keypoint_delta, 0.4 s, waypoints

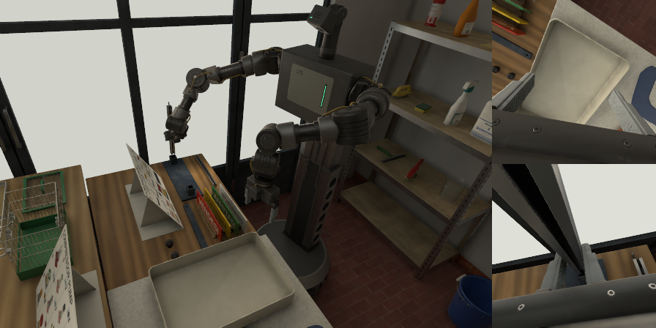R -346 972 1556, -36 65 68, 88 0 47, 24. L 107 784 817, 0 100 0, 68 0 -73, 110. Base. Camera 1165, 4 59 81, 100 -7 0

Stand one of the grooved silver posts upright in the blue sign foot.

R501519498522499512479499490 L500500500 B500500500
